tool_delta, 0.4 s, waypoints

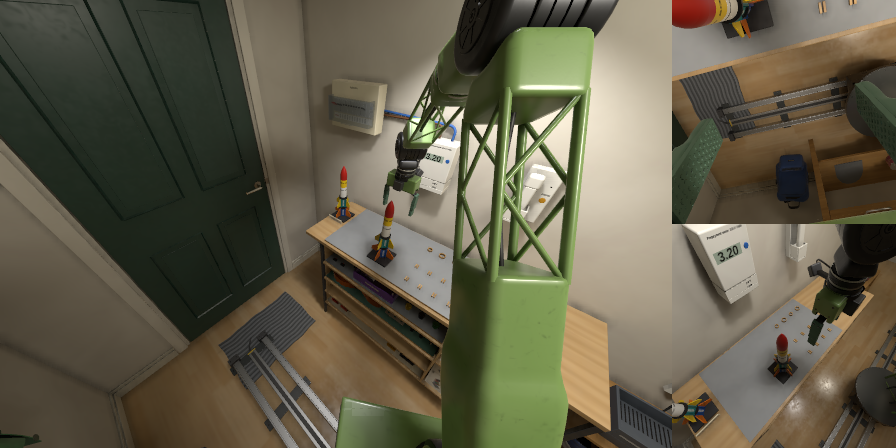R 245 506 733, -1 100 -1, 74 0 -67, 104. Base. Camera 931, 0 63 78, 100 0 0

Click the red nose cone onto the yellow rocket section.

done
